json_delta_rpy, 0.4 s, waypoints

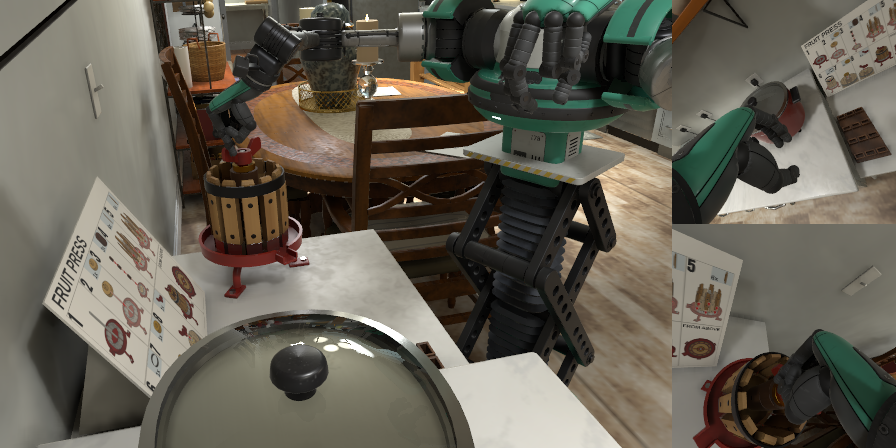R 572 -284 276, -1 0 -100, 49 -87 -1, 0, tips 21 44 80, 18 44 123, 6 44 75, -10 40 66, -22 38 59. L 537 313 456, -1 -1 -100, -96 27 1, 33, tips 15 -22 124, 23 -71 126, 6 -71 125, -10 -40 66, -22 -39 59. Base. Camera 1092 632 591, -58 -70 -42, -76 65 -3

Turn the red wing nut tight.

{"right": {"position": {"x": -17.5, "y": -50.9, "z": 0.0}, "rotation": {"roll": 0.0, "pitch": -0.4, "yaw": 0.0}, "thumb": {"thumb_x": -0.1, "thumb_y": 0.7, "thumb_z": 0.4}, "index": {"index_x": -0.9, "index_y": 5.5, "index_z": 1.8}, "middle": {"middle_x": 0.0, "middle_y": -0.4, "middle_z": 0.5}, "ring": {"ring_x": 0.0, "ring_y": 0.0, "ring_z": -0.1}, "little": {"little_x": 0.1, "little_y": 0.0, "little_z": -0.1}}, "left": {"position": {"x": -0.9, "y": -1.1, "z": -0.2}, "rotation": {"roll": 0.3, "pitch": -0.2, "yaw": -0.1}, "thumb": {"thumb_x": 0.1, "thumb_y": -0.1, "thumb_z": 0.0}, "ring": {"ring_x": -0.1, "ring_y": 0.1, "ring_z": -0.4}, "little": {"little_x": 0.2, "little_y": 0.0, "little_z": 0.0}}, "base": {"forward": 0.0, "left": -0.3, "turn_left": 0.0}}
